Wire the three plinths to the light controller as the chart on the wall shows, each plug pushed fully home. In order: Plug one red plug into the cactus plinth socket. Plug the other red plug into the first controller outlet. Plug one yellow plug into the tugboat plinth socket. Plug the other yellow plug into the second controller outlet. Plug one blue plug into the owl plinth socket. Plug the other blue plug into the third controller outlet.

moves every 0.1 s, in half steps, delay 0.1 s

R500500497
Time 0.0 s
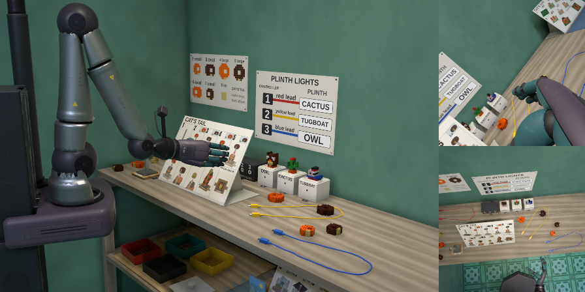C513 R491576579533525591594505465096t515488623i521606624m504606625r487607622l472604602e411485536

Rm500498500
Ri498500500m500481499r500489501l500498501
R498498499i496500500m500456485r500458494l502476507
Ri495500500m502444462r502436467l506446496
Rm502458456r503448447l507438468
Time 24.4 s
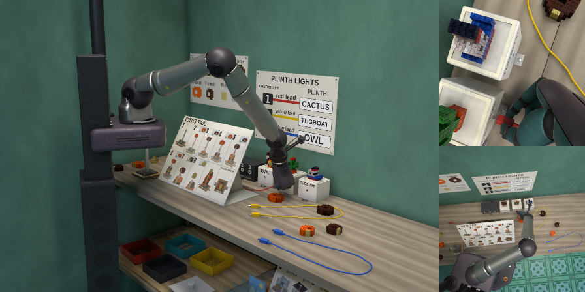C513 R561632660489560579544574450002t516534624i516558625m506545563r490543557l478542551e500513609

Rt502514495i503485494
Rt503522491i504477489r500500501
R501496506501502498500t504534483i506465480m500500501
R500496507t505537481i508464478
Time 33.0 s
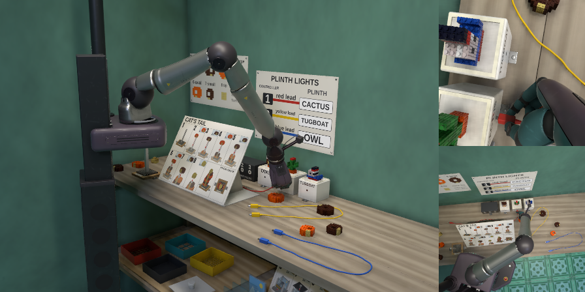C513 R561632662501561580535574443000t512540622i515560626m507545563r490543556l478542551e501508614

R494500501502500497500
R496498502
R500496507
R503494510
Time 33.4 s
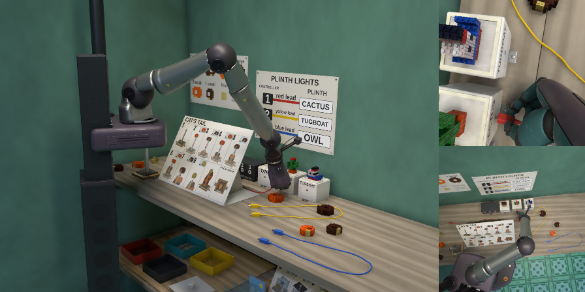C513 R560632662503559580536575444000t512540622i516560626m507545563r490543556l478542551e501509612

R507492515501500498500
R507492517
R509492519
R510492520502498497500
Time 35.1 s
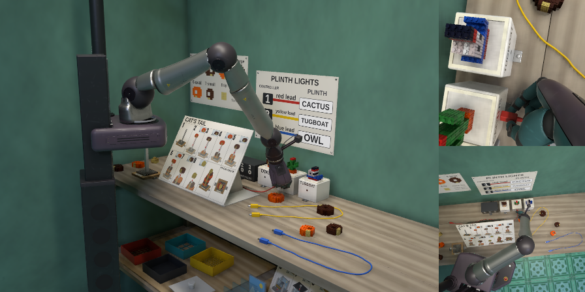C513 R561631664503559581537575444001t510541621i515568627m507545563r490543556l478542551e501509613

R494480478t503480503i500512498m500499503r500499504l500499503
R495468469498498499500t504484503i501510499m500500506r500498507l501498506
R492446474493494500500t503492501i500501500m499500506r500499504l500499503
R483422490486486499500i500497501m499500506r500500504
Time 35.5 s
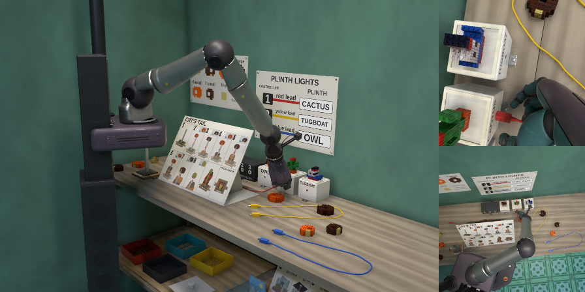C513 R561627660503559581537574444027t513521624i515580625m507544568r490541561l478540555e499507610

R472402514479478502500t501498500i500496500m500499505r500500502l500500502
R464394536474472501500m500500503r500500502
R454400560470468501500r500500502e458402588
R442414574468466499500r500500502l501500502e455414596
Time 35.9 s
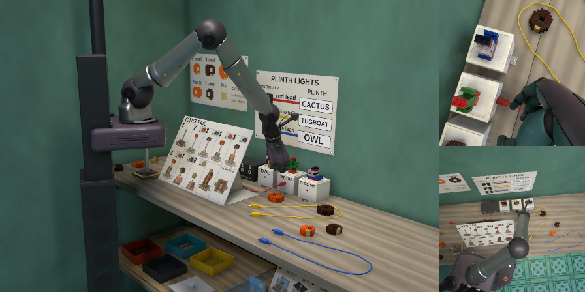C513 R555610662492569572545567441027t514518624i515576625m506543574r490541564l478540558e493491618

R432434587471464499500r500499501e456426602
R425450594472466497500r500499501e457438604
R420466600475466497500
R421476596476470495500
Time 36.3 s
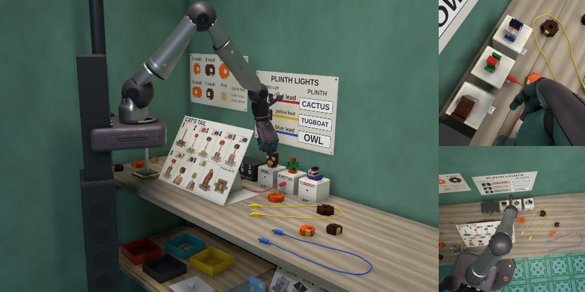C513 R543599677479581555558555440027t515518624i515576625m506544574r490540566l479540559e484476636

R443486565485480497500
hold
R492498504497496500500
hold
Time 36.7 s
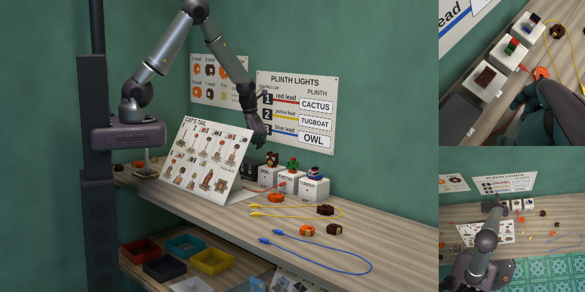C513 R534597688475586545566549443027t515518624i515576625m506544574r490540566l479540560e479471649

hold
hold
Rt500497501i500504502m500500505
Rt500488502i503514502m499505523
Rt500478501i504520501m499528544
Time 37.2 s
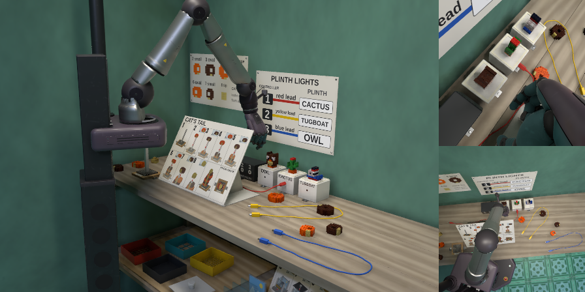C513 R534597688475586544566549443028t514517624i515577625m506544575r490540566l479540560e479471649

Rt501475498i506524497m500552544
Rt501481497i506517497m501555527
Rm501535507
Rt500496499m501517500
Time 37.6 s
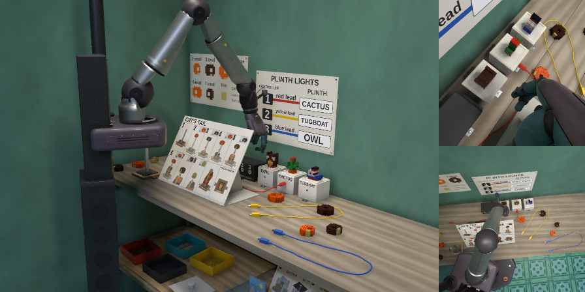C513 R534597688475586544566549443089t515492624i521603625m505589625r490540566l479540560e479471649

Ri501500500
R494498505t500505501i500492501m500492500
R470496535494490498500t500512501i500485501m500487500
R440492570487480493500t500513501i500486501m500488500
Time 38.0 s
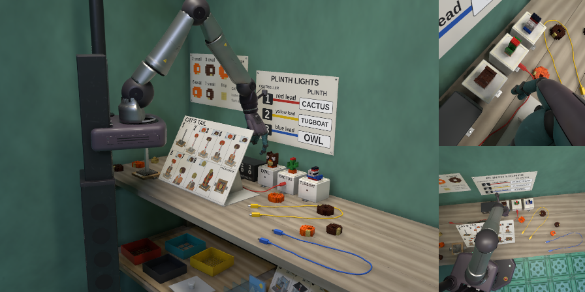C513 R534597688475586544566549443096t515489623i523604625m506603625r490540566l479540560e479471649

R419490595481474492500t500513500i500488500m500488500
R411490603483472490500t500512500i500488500m500488500e454486580
R410492600484472491500t500513500i500489500m500488500e457492573
R411494599485472489500t500513500i500490500m500490500e458496568
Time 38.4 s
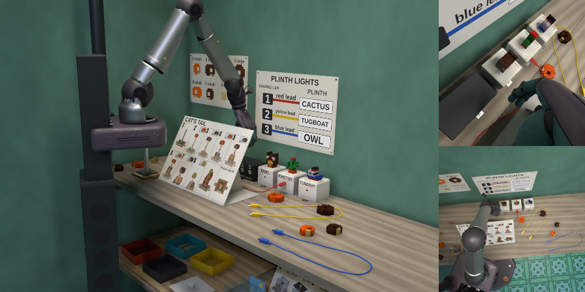C513 R522596702473591532576541449066t515505624i523586625m506586625r490540566l479540560e472468662

R411496599487474488500t500510500i500496500m500496500r500500499l500500499e458500568
R411496599488474489500t500502500i500496500m500496500r500501500l500499500
R410498598489474487500t500502500r500501500
R410498598491474489500t501516497i500490499m500490498r500500498l500500499
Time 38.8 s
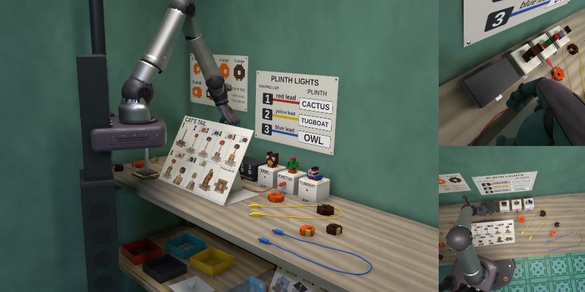C513 R506596720475595519586531459045t515517624i523577625m506577625r490540566l479539559e464468674

R408500596492472487500t499500500i500499500m500499500r500499500l501500500
R408502596492470487500t500498500m500502500l500500501
R408506594493468485500t499492501i500505500m500505501r500500501l500500501
R408508594495468486500e465524561
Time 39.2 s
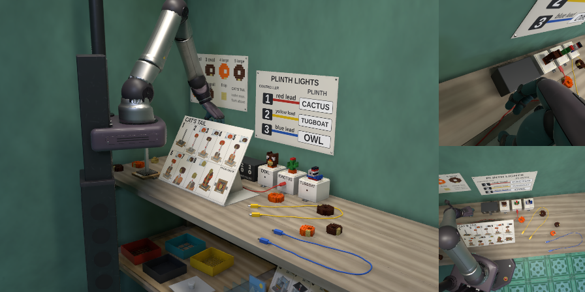C513 R490596738480598510594522474038t515521624i523573625m506574625r490540566l479539559e457470685

R405512590496464485500e465528561
R408516586499462484500
R412520577501460486500
R417526566502458487500
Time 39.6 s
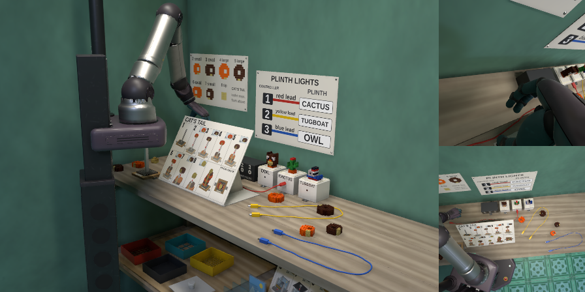C513 R474598755488599503599512495043t515518624i523576625m506576625r490540566l478539560e450474697

R425532556505458489500
R430542548505458489500
R442562539507458490500
R453580530506462492500
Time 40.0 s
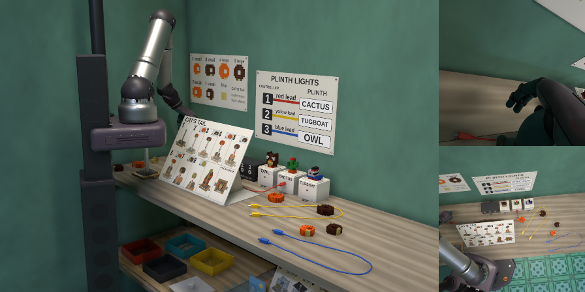C513 R461604766495600503598504521043t515518624i523576625m506576625r490540566l478539560e443479705

R472588514505472496500
R486582502503482500500e489556546
R496564495
R501544496
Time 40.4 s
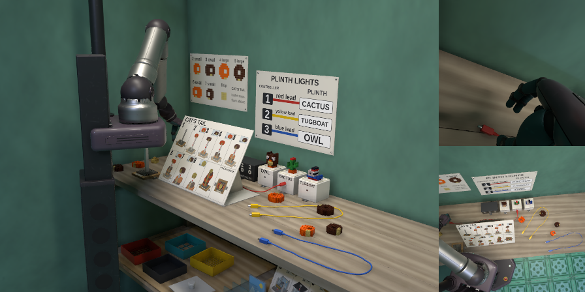C513 R455619771498600504592500539043t515518624i523576625m506576625r490540566l478539560e437489715

R500522497
R500508497
hold
hold
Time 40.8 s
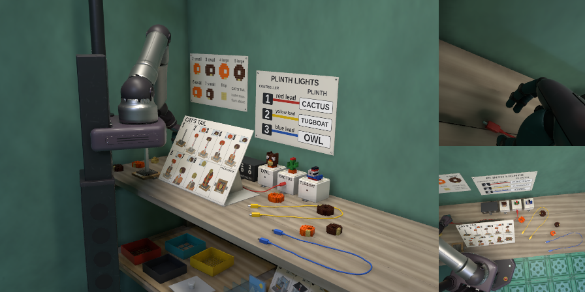C513 R455625770497600505591500540043t515518624i523576625m506576625r490540566l478539560e437493718

hold
hold
R501498496
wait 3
R503524500500492500500t500505500i500496500m500495500
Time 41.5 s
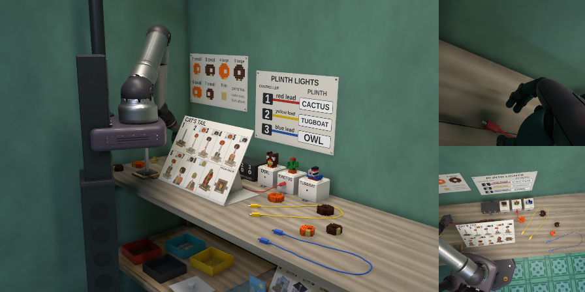C513 R455625770497600505592500540043t515518624i523576625m506576625r490540566l478539560e437493718

R506550499501484498500
R504568498t500505500i500496500
R500564500501492498500t500504500i500496500m500495500
R497550500t500504500i500496500
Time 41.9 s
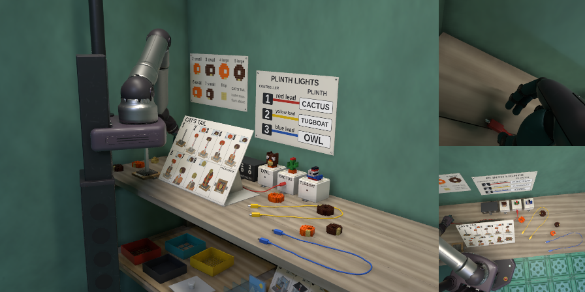C513 R456632770498600504589500546034t515522624i523572625m506571625r490540566l478539560e437498721

R498534499i500496500m500495500
R500518497t500504500i500496500m500495500
Rt500504500i500496500m500495500
Rt500504500i500496500m500495500
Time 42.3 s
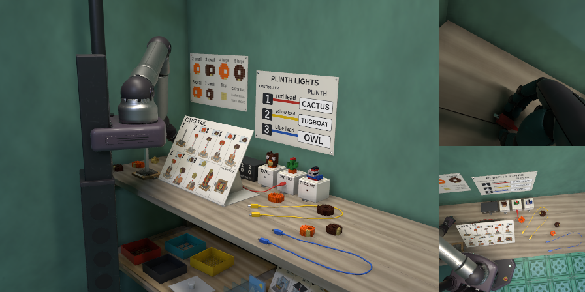C513 R456640770498600505588500547025t515526624i523567625m506566625r490540566l478539560e437504725

Rt500504500i500496500m500495500
R498498499t500504500i500496500m500495500
Rt500504500i500496500m500495500
Rt500504500i500496500m500495500
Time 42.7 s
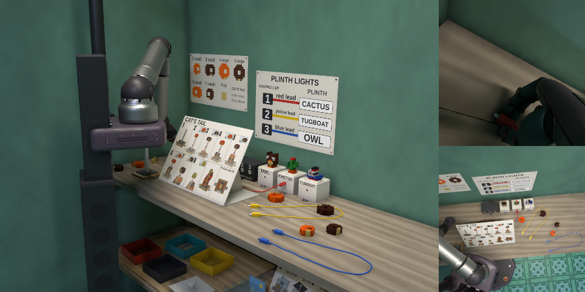C513 R456640770498600505588499547015t515531624i523562625m506559625r490540566l478539560e437505725

Rt500502500i500496500m500499500
Rt500499500i500496500m500501500
R500496497t500503499i501500500m500498499
R500486497t501512496i499497498m500493497r500500499l500500499
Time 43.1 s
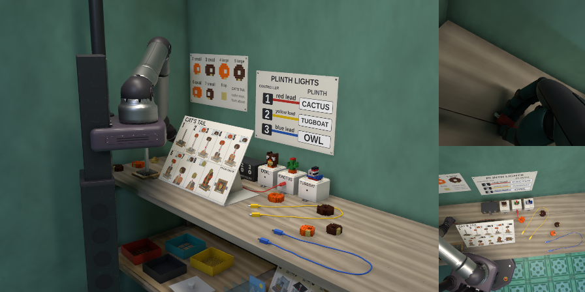C513 R456640771498600505588499547011t515532625i524559626m506558626r490540566l478539560e437505725

R502470497t502522492i498493497m499489495r500500497l501500497
R511450491500508503500t503527490i498488496m499487494
R525434483499516504500t502525490i498488496r500500497l501501497
R543428472500526507500r500500497l501501497
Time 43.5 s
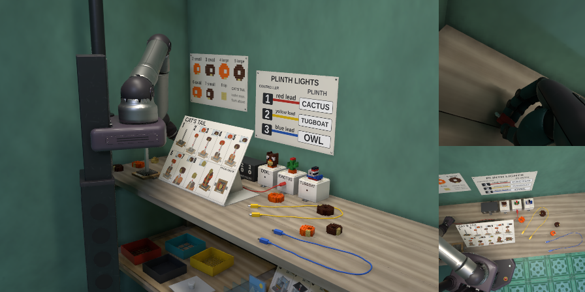C513 R456635770498600505589500546008t516535624i523559625m506557625r490540564l479539557e437501723

R557430462500534507500m499487493
R567436455500540507500i498488495r500500497l500500498
R570440452500542507500
R572446446501544506500t503521492i498487495r500501497l500500498
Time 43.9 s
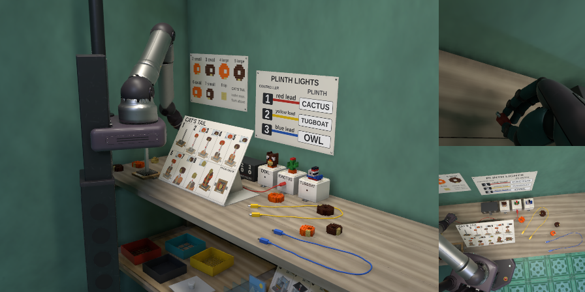C513 R465623764495600506596504528005t515537623i523559625m505555625r490540561l479540554e443490715

R573450440500544503500
R577458427500542497500
R579466421496542492500i498486494r499501498l500501499
R578478416495542489500
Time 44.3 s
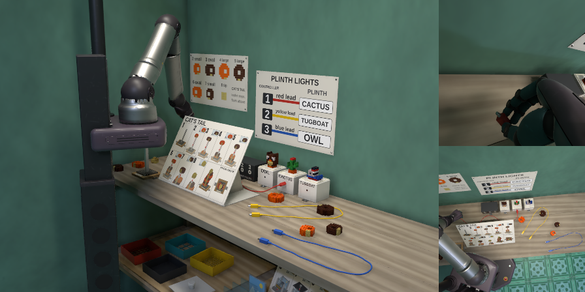C513 R479614754494600508600506501006t515537623i523559625m505555625r490541558l479540553e448482707

R574488415493542490500e524496488
R567500418493542493500r500502499l500501499
R562508421494542495500
R557516425494544498500
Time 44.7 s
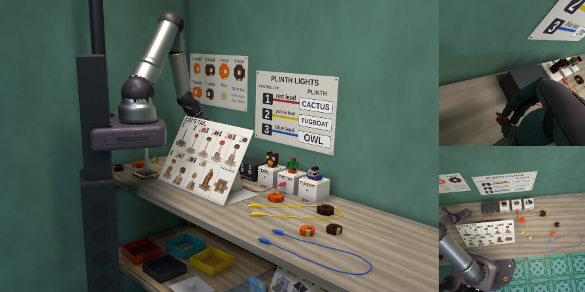C513 R493611739502600505597500475006t515537624i523559625m505555625r490542556l478541552e452481703

R553520430494544501500
R549524432496544502500
R548528434498542503500
R548536434499542504500
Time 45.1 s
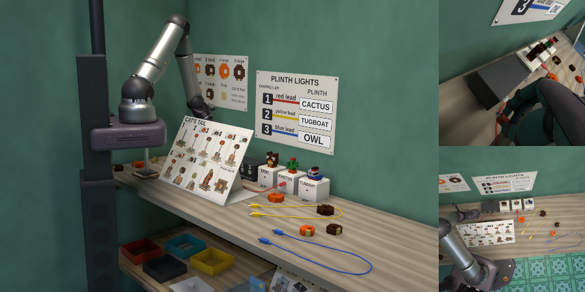C513 R503615726502600501586498450006t515537624i523559625m505555625r490543556l478542551e459484704

R546544437499540504500e558540498
R533556455499530504500
R516562475499516502500
R503556490500506500500
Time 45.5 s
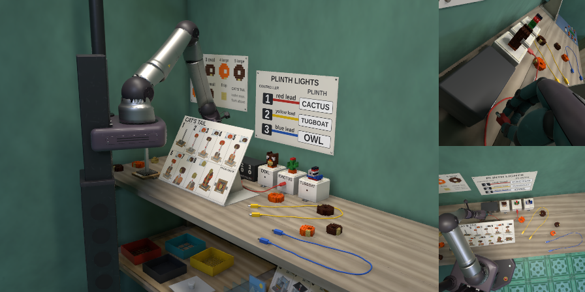C513 R511623716500600500572500430006t515537624i523559625m505555625r490543556l478542551e468490704

R498542496
R500522497
R500508497
hold
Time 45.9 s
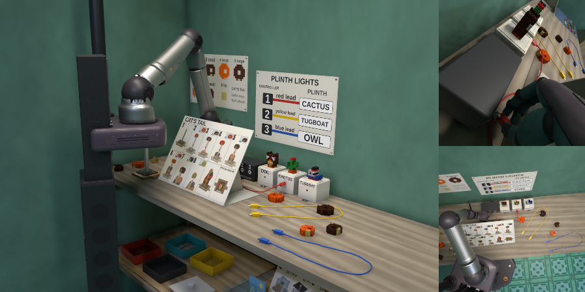C513 R511631714500600500570500428006t515537624i523559625m505555625r490543556l478542551e470497708

hold
hold
R498486499
R497470500502498501500
R489456509505492504500
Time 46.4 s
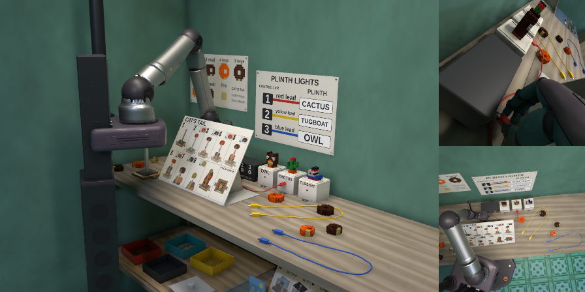C513 R511630715500600500570500428006t515537624i523559625m505555625r490543556l478542551e470497707

R478450521508482506500
R464452536511472508500t502521492
R454458546513466512500e485452467
R448464554514462515500e489458467
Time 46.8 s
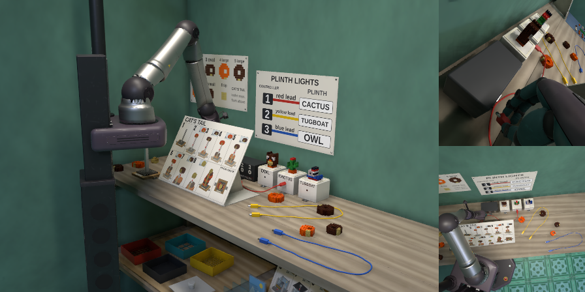C513 R507622720495600505578507438006t515536624i523559625m505555625r490543556l478542551e467489703

R447468556514460515500e491466471
R444472561511458513500e486472482
R439476564509458509500e481480492
R434482568506458505500e475488504
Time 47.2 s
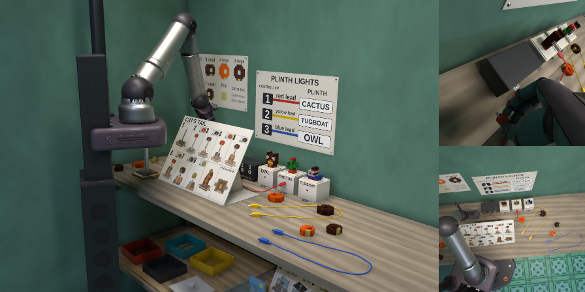C513 R497617731485598510590518460006t515536624i523559625m505555625r490543556l478542551e464482698

R430486570504456501500e469494512
R426490572504456495500e462500522
R424494571503456492500
R422498570503458490500
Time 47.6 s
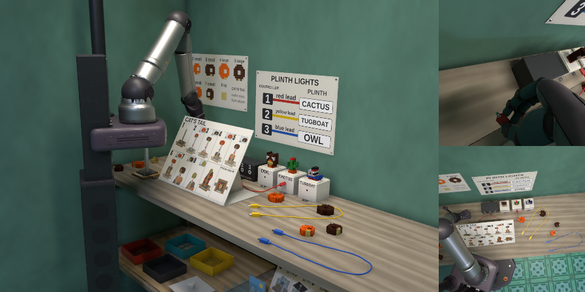C513 R484614744483598508597518486006t515536624i523559625m505555625r490543556l478542551e459481700

R424502568504458488500
R426508568504458488500
R427514566504458488500
R428524562504458488500
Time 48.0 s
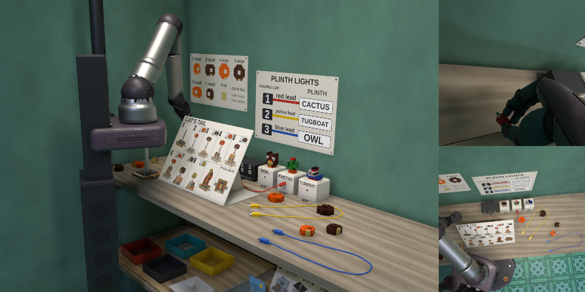C513 R471615757488599505599511513006t515536624i523558625m505555625r490543556l478542551e450482706

R430536556504458488500
R434556551502458487500e456554554
R441574544502460487500e461570558
R459582529503472492500
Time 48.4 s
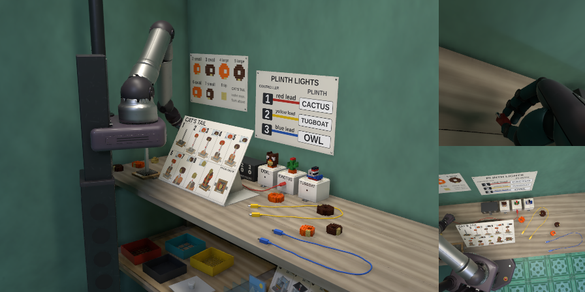C513 R459623767495600504592503538006t515536624i523558625m505555625r490543556l478542551e441489714

R477578515504484495500t501521492i497486494
R490560503
R497542500
R500522497
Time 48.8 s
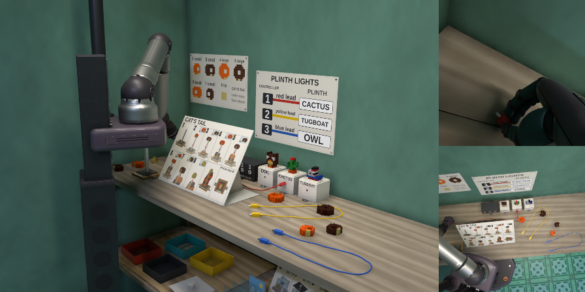C513 R455637771498600505588500547006t515536624i522559625m505555625r490543556l478542551e437501723

R500510497
hold
hold
R501500498500500500500
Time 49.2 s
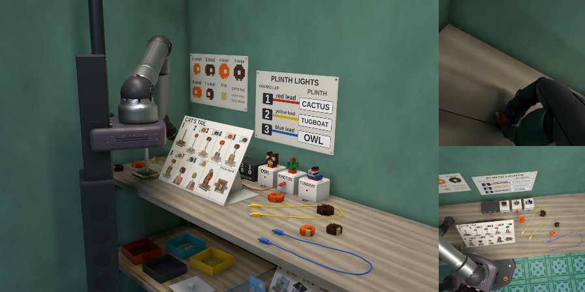C513 R455638771498600505588499548006t515536624i522558625m505555624r490543556l478542551e437503724

Rt501522491m501490495
hold
hold
hold
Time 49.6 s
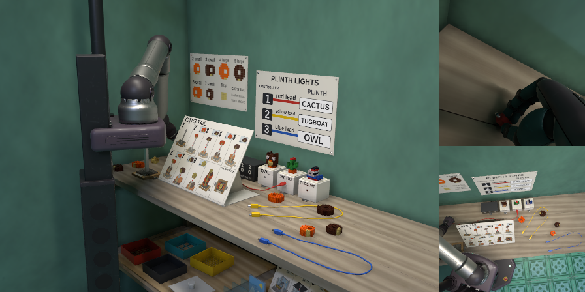C513 R455637771498600505588499548006t515536624i522558625m506555624r490543556l478542551e437503724

R500498497
hold
hold
hold
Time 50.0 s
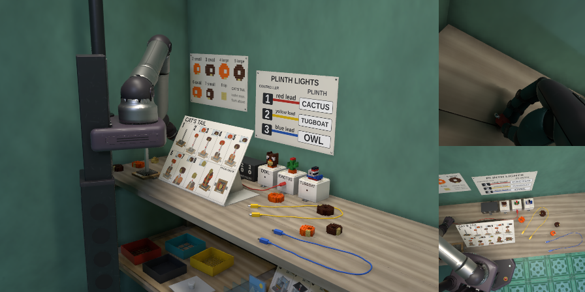C513 R455637771498600505588499548006t514536624i522558625m507556625r490543556l478542551e437503723

R500500497
R500498497t502517494m498486493
hold
hold
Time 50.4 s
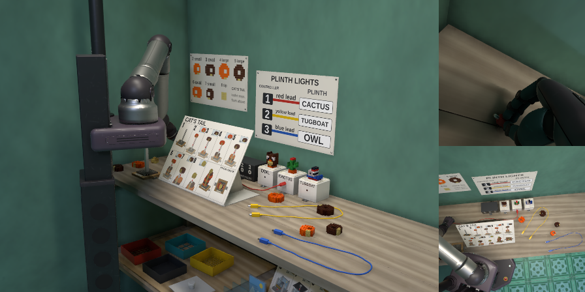C513 R455637771498600505588499548001t513540623i521555624m506557626r490543556l478542551e437503723

Ri500490496m499485492
Rt502511496i500493497m500490495
Rt501503499i500498499m501498499
Rt500499500i499501500m501502500
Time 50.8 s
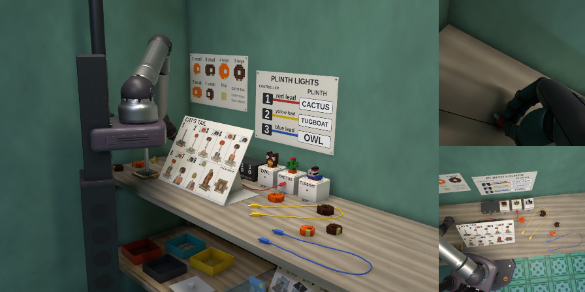C513 R455637771498600505588499548002t513539623i522555624m505556626r490543556l478542551e437503723

Rt500496500i499503500m500504500
Rt500493500i500507500m499509499r500499501l500500501
Rt501480501i500519501m500519499r500498504l501498503
Ri501516501m500516499r500499503l501497504
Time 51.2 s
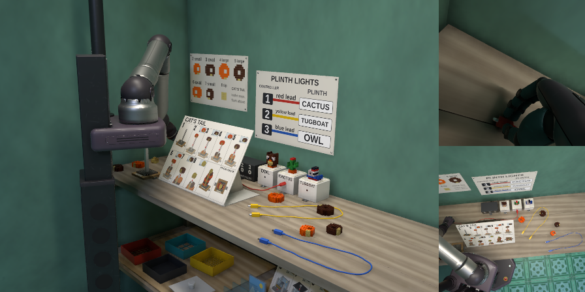C513 R455637771498600505588500548012t513534623i522560624m505563626r490542556l478542551e437503723

Ri501511501m501510500r500499506l501498506
Ri502504500r500499505
Rr500500504
Ri501501500r500500502l500500502
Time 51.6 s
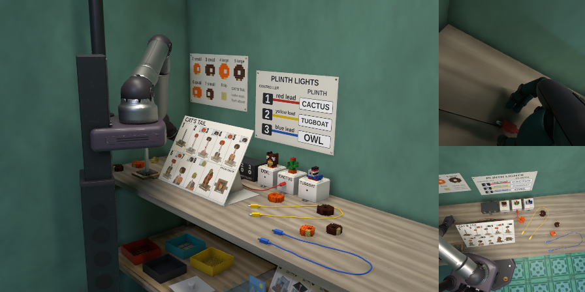C513 R455637771498600505588499548042t514518624i523575625m506576625r490541563l479539558e437503723

Rt501500500r500500502
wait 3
R500500497r500500501
R500498497
R501484496
R501466496499502502500
R499444494499504502500
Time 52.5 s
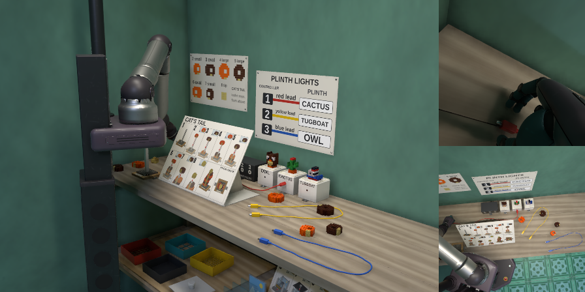C513 R455637771498600505588499548043t515518624i524576625m506576625r490541566l479539559e437502723

R499436494500510500500
R500444497500518500500
R500462497500526500500
R498480499499528502500
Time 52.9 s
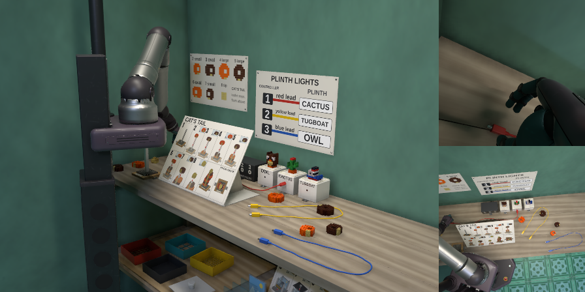C513 R455627770498600505591500542043t515518624i524576625m506576625r490541566l479539559e438494719

R500494497497524500500
R500504497498516499500
R500510497
R498508496500504500500
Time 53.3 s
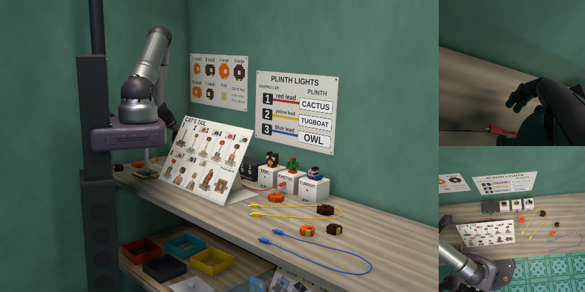C513 R456625770498600504596500528043t515518624i524576625m506576625r490541566l479539559e438494718

hold
hold
hold
R502506497501486498500t500504500i500496500m500495500
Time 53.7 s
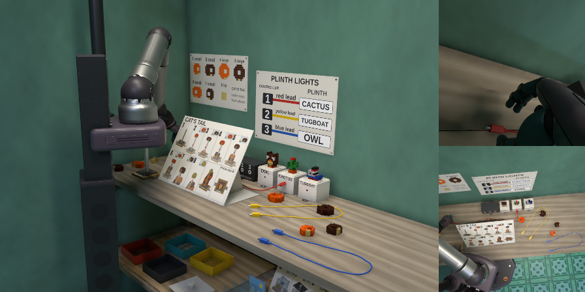C513 R455626770498600504596501527043t515518624i524576625m506576625r490541566l479539559e438495719

R504514495501474498500
R504520491502466501500t500504500i500496500m500495500
R503522490502466501500t500504500i500496500m500495500
R503522490502466501500i500496500m500495500
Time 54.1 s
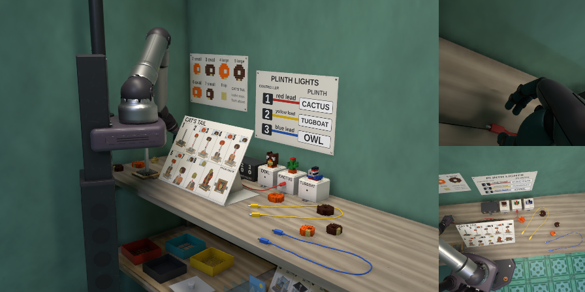C513 R456629769498600505591500541034t515522624i524571625m506571625r490541566l479539559e437495719

R503524490501466498500t500503500i500496500m500495500
R500536493501476498500t500503500i500496500m500495500
R499546494t500503500i500496500m500495500
R498542499t500503500i500496500m500495500
